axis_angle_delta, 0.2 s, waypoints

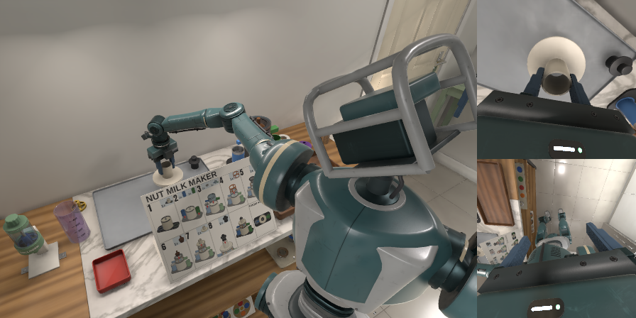R 333 -115 1419, 0 0 -100, 0 -100 0, 110. L 53 766 971, 1 1 -100, 100 -6 1, 47. Base. Camera -435 -61 1734, 59 52 -62, 66 -75 0

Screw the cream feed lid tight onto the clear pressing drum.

right position: 0.0 0.0 0.0; rotation: 0.97 0.23 0.05 0.1
left position: 4.1 -1.6 2.7; rotation: -0.96 -0.29 0.04 0.2; gripper: 4.1
base: 0.0 0.0 0.0
